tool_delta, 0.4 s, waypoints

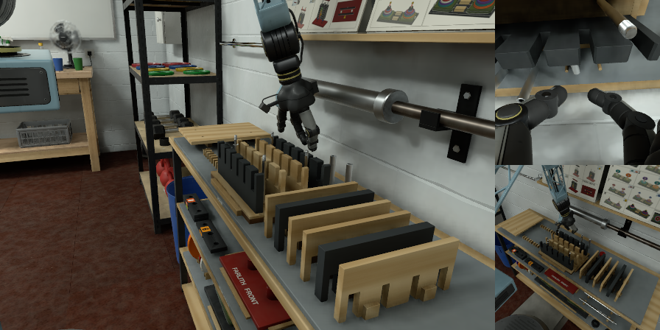R 169 268 979, 32 94 12, -26 -4 96, 28, tips 0 -27 176, 30 125 157, 0 24 178, -30 124 157. Camera 389, 0 33 94, 100 -1 0

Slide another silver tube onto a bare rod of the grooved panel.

R517493568501513506501t500500500i500500500m500500500r500500500
